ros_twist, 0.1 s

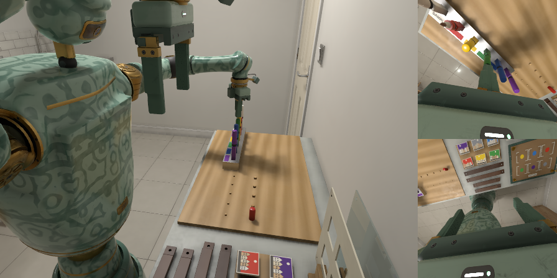R 377 -164 478, 0 0 -100, 0 -100 0, 110. L 418 524 193, 0 0 -100, 51 -86 0, 0. Base. Camera 512 -542 590, -18 88 -43, 98 20 -1

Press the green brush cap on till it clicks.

right_twist: {linear: {x: 0.000, y: 0.000, z: 0.000}, angular: {x: 0.00, y: 0.00, z: 0.00}}
right_gripper: {position: 0.110}
left_twist: {linear: {x: 0.004, y: 0.001, z: -0.004}, angular: {x: 0.00, y: 0.00, z: 0.00}}
left_gripper: {position: 0.000}
cmd_vel: {linear: {x: 0.000, y: 0.000}, angular: {z: 0.00}}
